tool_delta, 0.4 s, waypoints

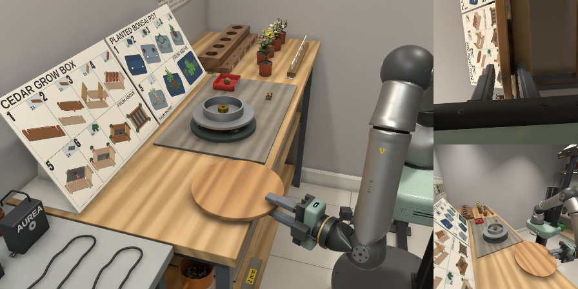R 114 622 722, -77 0 63, 0 100 0, 30. Base. Camera 636, -1 53 84, 100 2 0

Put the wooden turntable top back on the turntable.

R500500511499500501500 B500500500
